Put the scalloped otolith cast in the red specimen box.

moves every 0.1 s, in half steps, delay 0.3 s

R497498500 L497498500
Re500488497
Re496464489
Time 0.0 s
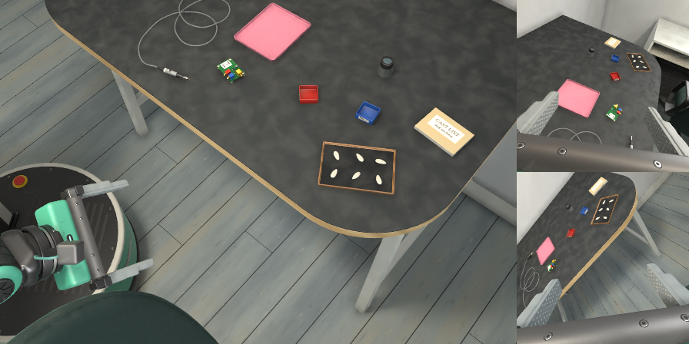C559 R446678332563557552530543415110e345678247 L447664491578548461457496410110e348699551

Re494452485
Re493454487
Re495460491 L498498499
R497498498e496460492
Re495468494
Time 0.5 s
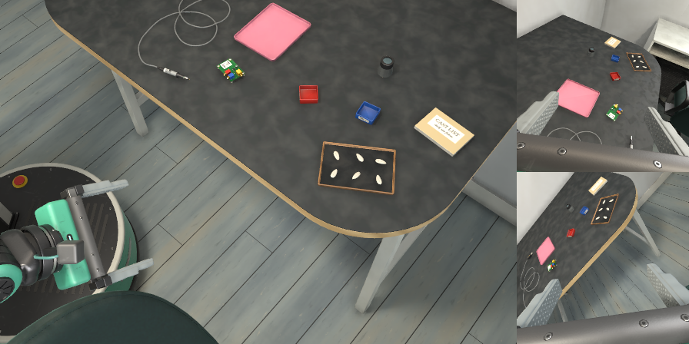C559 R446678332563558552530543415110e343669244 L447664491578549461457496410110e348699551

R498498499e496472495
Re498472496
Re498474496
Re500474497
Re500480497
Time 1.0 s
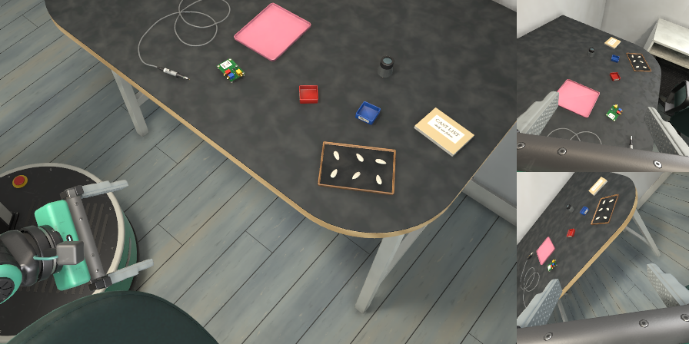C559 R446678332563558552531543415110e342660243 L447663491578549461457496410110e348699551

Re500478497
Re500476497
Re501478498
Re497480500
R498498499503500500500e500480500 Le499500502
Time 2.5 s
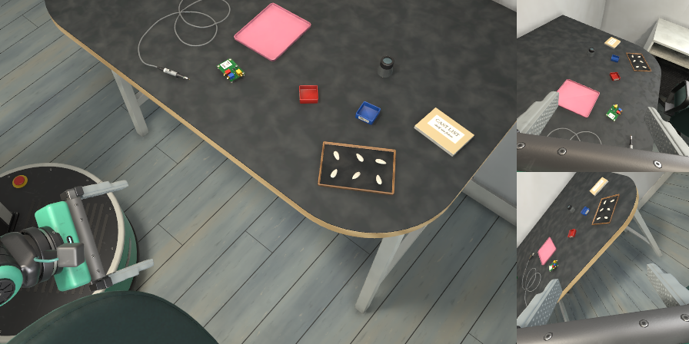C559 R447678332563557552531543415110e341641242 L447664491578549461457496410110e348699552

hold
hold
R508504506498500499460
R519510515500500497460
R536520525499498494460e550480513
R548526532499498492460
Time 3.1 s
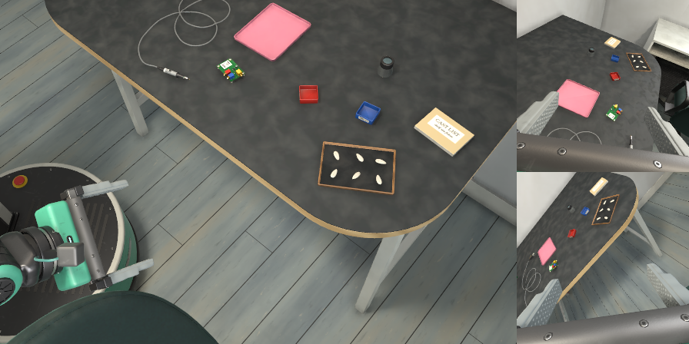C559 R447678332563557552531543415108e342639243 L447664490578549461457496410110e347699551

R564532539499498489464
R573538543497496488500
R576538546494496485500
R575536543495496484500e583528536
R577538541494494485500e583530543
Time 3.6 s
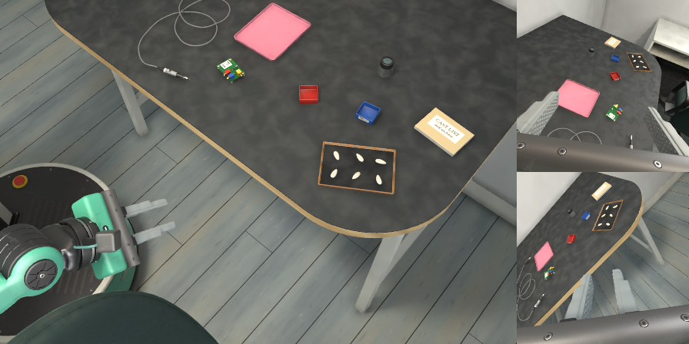C559 R461686341566553552535540415022e361637249 L447663491578549461457496410110e348699552

R580538541491494485500e579534545
R581536539491494485500e577528551
R580534537490492487500e576516559
R580538537487490490500e576504566
R582534535486488492500
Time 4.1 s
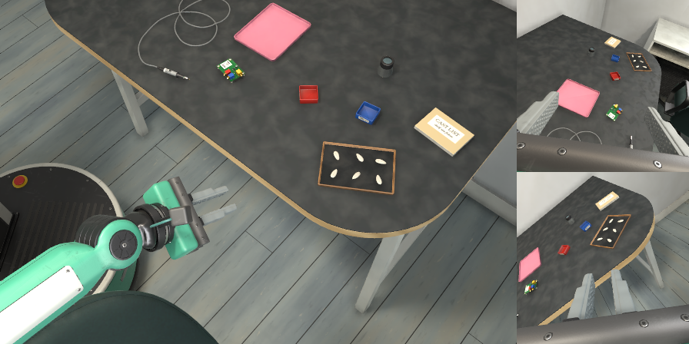C559 R483697353570548553545528415022e384643261 L447664491578549461457496410110e348699552

R582536535485488493500
R582538535485488493500 L497498500
R581540532484486495500
R579542528484486495500e571468640
R572538525485490496500e555498625
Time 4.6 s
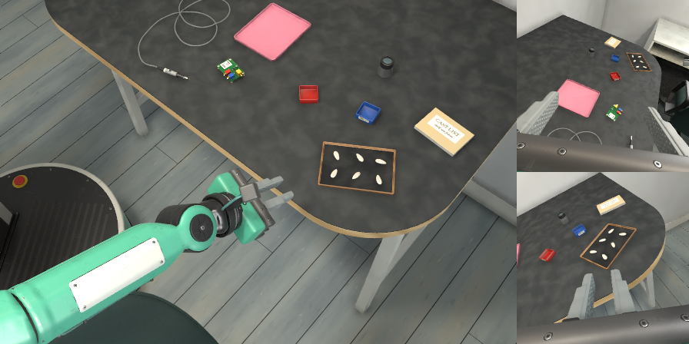C559 R509710364567550555557513419022e406638284 L447664491578549461457496410110e348699552

R557542521488492499500e543530601
R545536517491492498500e527540576
R530534513493494500500e519544555
R517524508e513536535
R508518503498500499500e507528520
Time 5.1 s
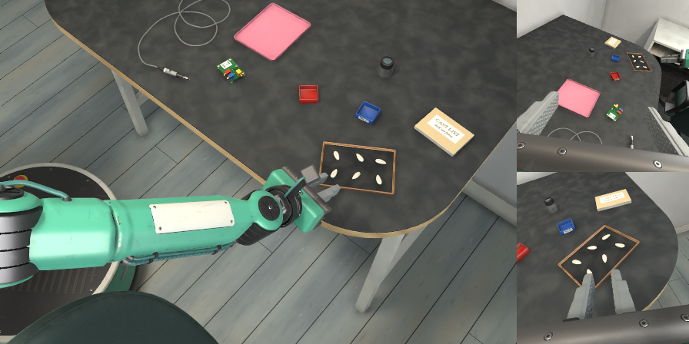C559 R527721371561555556567502426022e420638314 L447664491578549461457496410110e348699552

hold
hold
hold
R497498498
hold
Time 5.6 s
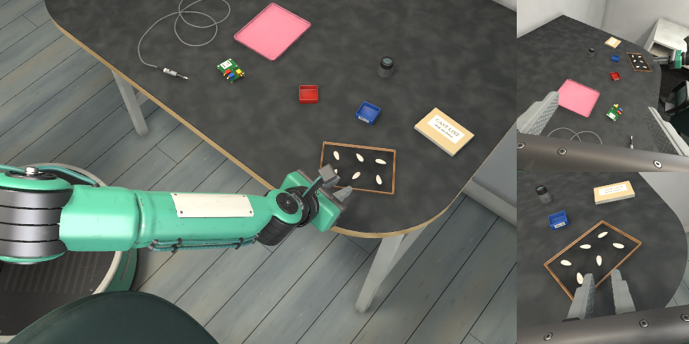C559 R530725373561556556568500426022e421643318 L447664491578549461457496410110e348699552

hold
R497496498
R495496496
hold
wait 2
R504500508
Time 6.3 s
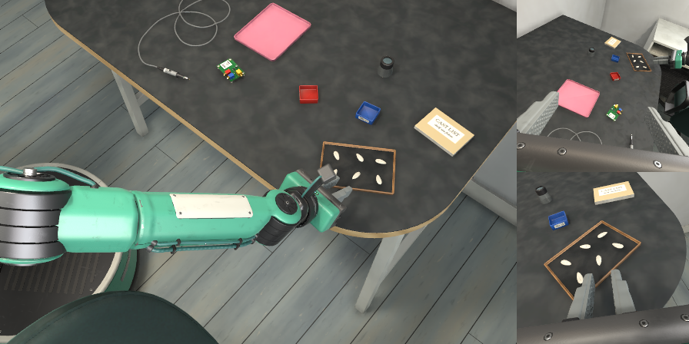C559 R530725373561556556568500426022e421642318 L447664491578549461457496410110e348699552

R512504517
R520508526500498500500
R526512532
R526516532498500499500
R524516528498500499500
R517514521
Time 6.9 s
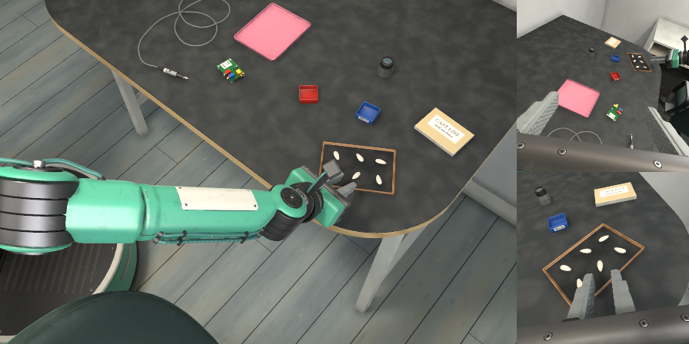C559 R535727379560556557568500427022e423648326 L447664491578549461457496410110e348699552

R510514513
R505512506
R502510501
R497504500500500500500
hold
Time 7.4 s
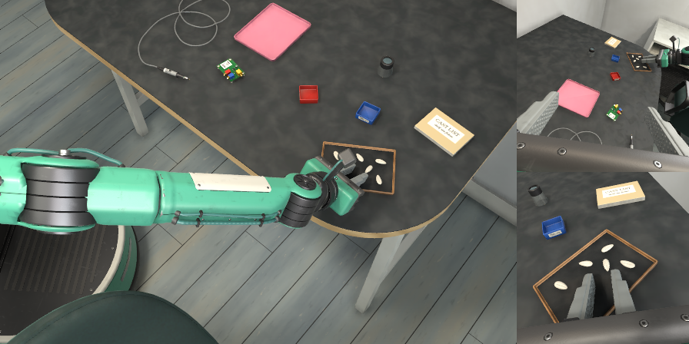C559 R540732384560556556569499427022e424660336 L447664491578549461457496410110e348699552

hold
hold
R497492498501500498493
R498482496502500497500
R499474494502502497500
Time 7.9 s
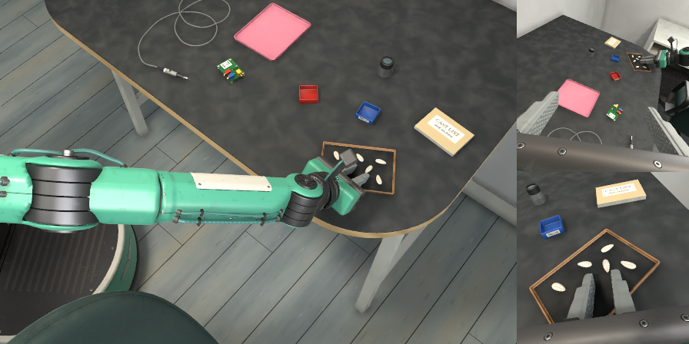C559 R540732385561556556569499427022e424661336 L447664491578548461457496410110e348699552

R499478492502502497500
R498488493
R498494496
hold
hold
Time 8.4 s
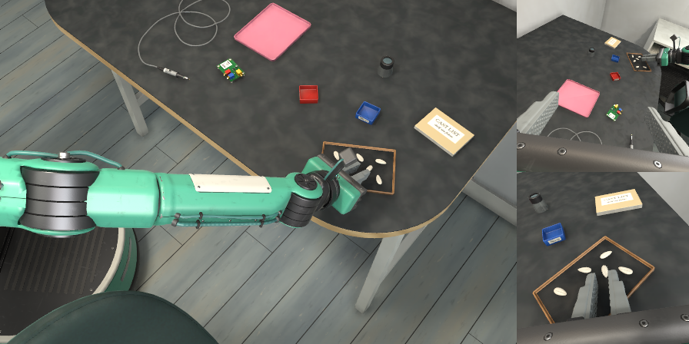C559 R541728383562554557568499426015e424658333 L447664491578549461457496410110e348699552

hold
hold
R496496499
hold
hold
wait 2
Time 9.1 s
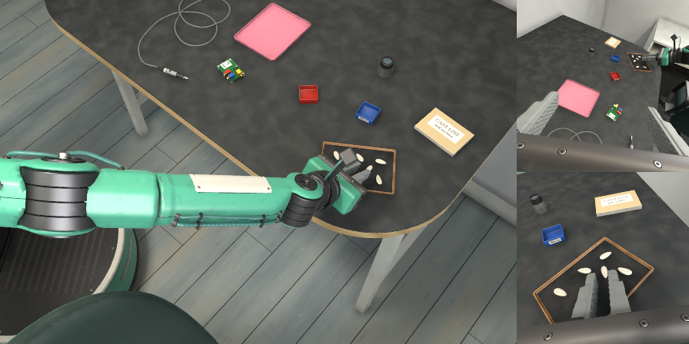C559 R541728384562554557568499427015e424658333 L447664491578549461457496410110e348699552

R494496498 L498496499
Re501508498 Le508500506
R497496498e501512498 L497496498e513502510
Re501512498 Le515502514
Re501510498 Le515500517
Re501510498 Le515500517
Re500512500 Le513498515
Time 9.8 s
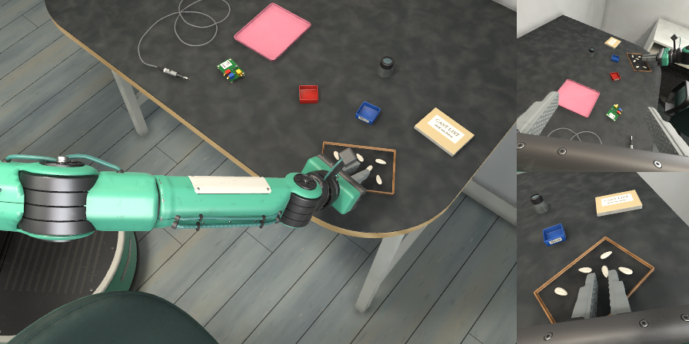C559 R540728384562554557568499427015e424658331 L447663491578549461457496410110e350699553

Re499512502 Le512498514
Re500514503 Le511496516
Re499514504 Le509496515
Re499514504 Le506496512
R497496500e499514504 Le503494510
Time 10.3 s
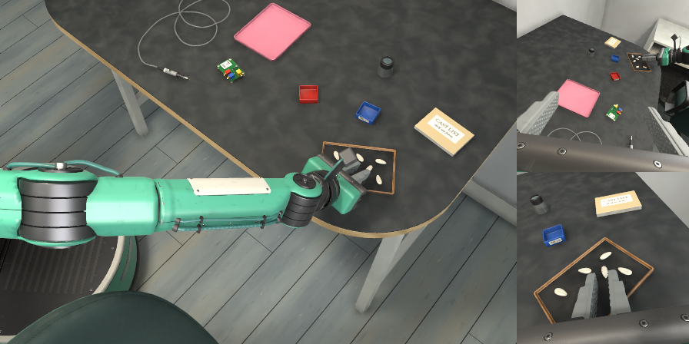C559 R540728383563554557568499426015e424659329 L447663491578549461457496410110e353699557

R496500499e501514506 Le501496508
Re502512507 L498500499
hold
hold
hold
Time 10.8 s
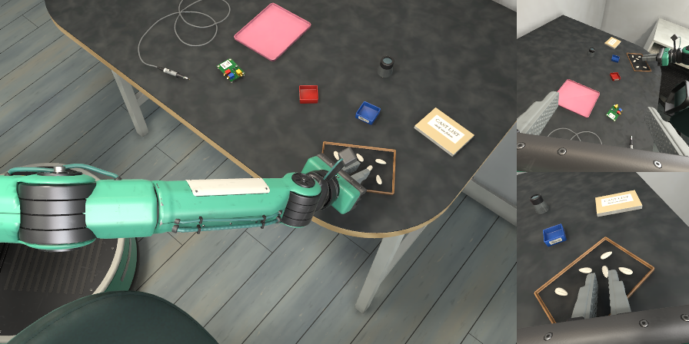C559 R540728383562554557568499427015e423661329 L447664491578549461457496410110e354698560

L497498498
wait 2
R502498501500498500500
R508498506
R513502513502496501500
R519504515502492501500
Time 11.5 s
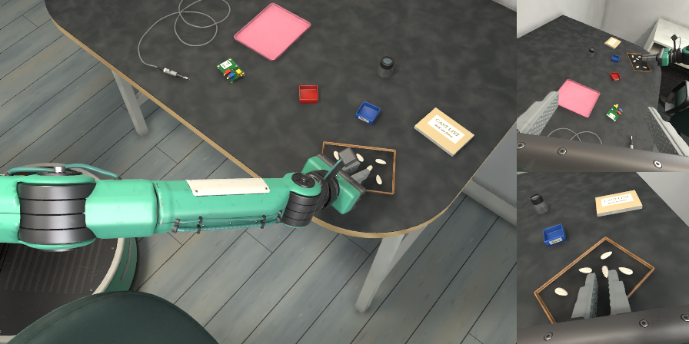C559 R540728384562554557568499427015e423661330 L447663491578549461457496410110e354698560

R516510512500494500500
R510510510
R504506505
R500506503
R499506502
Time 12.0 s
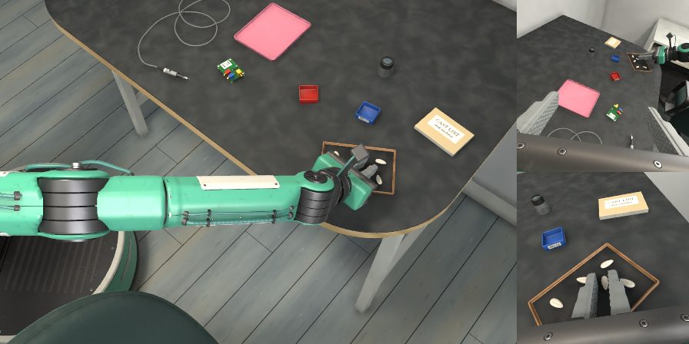C559 R545730387559554560571500430015e424674339 L447664491578549461457496410110e354698560

R497508500
R497504498
hold
hold
R493498500
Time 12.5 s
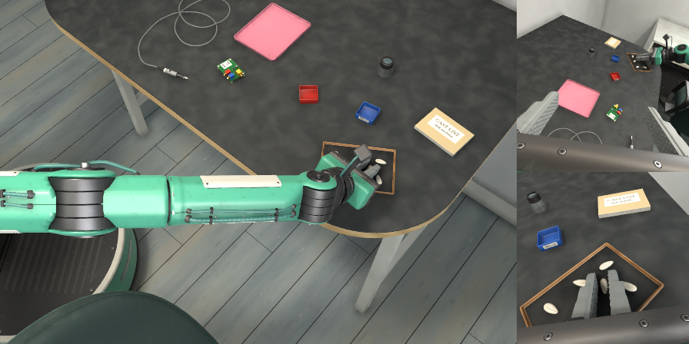C559 R547732388559554560571500430015e424679342 L447664491578549461457496410110e354698560

R492496501
hold
hold
hold
hold
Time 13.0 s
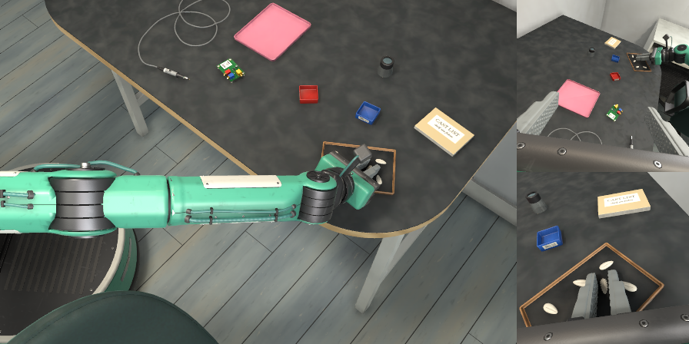C559 R546732389559554560571500430015e424678341 L447664491578549461457496410110e354698560

hold
R494496498
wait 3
R494496498500500500497
hold
R496496499500500500497
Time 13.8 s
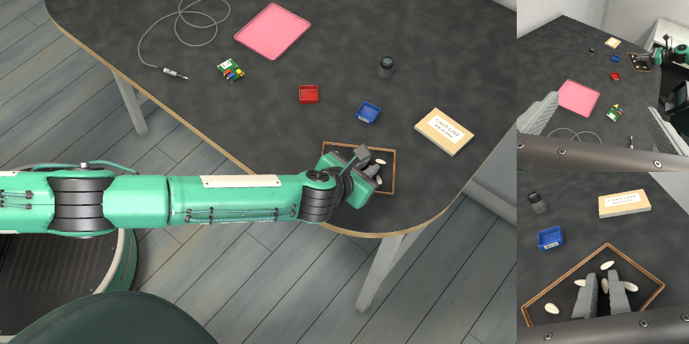C559 R546732389559554560571500430015e424677341 L447664491578549461457496410110e354698560

R496498499
hold
hold
hold
R494498498501500498496
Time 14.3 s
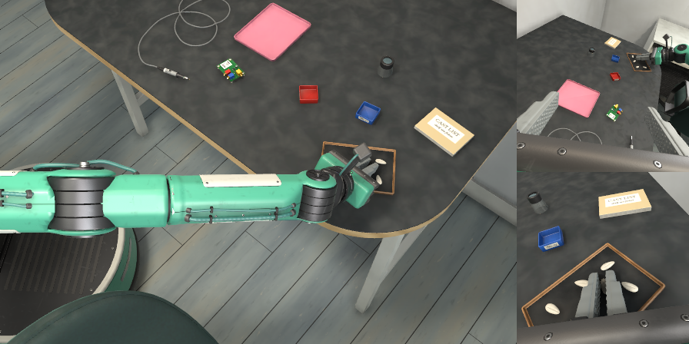C559 R546732389559554560571500430009e424677341 L447664491578549461457496410110e354698560

hold
R495498496500500500500
hold
hold
hold
hold
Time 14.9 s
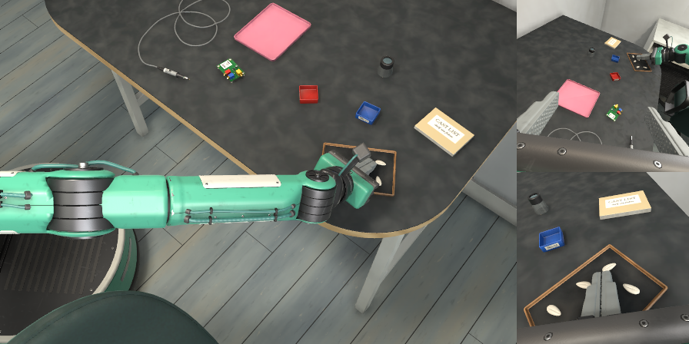C559 R546732389559553560571500430000e424677341 L447664491578549461457496410110e354698560

R496498499
hold
hold
R492492494499500502516
R489486491496500502500
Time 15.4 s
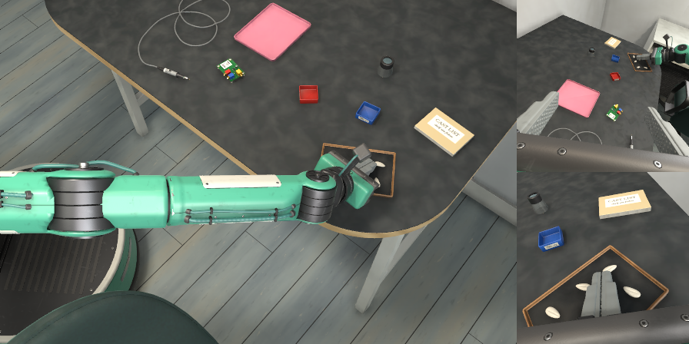C559 R546732389559553560571500430000e424677341 L447664491578549461457496410110e354698560

R489484489496500502500
R486490489
R489496491499500502500
hold
hold
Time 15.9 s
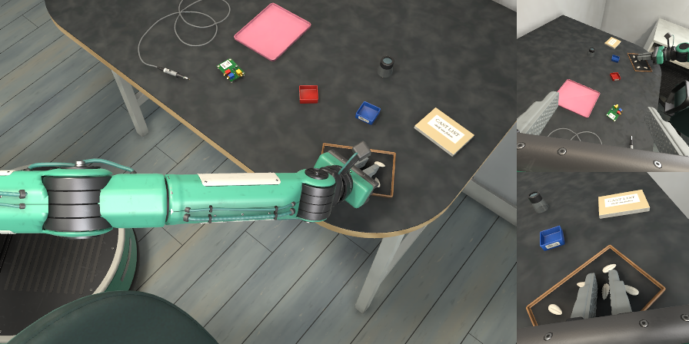C559 R545730387559556559571499430016e424671337 L447663491578549461457496410110e354698560

hold
hold
R497498498500504500500
R497498498501508498500
R498498499502512497500
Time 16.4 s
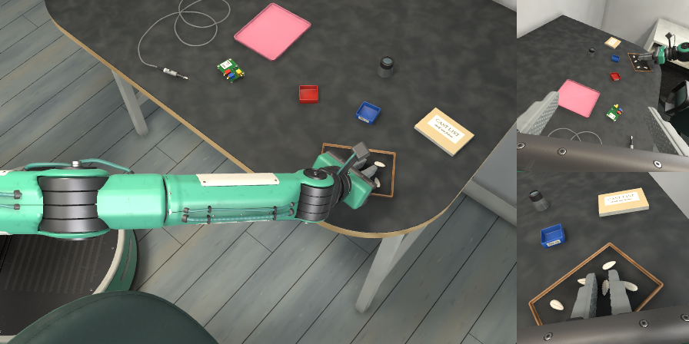C559 R544730387558556558571499430016e424670337 L447664491578549461457496410110e354698560

R498498499502516497500
R498498499502520497500
R497500498502522497500
R497500498502518497500
R497500498502514497500
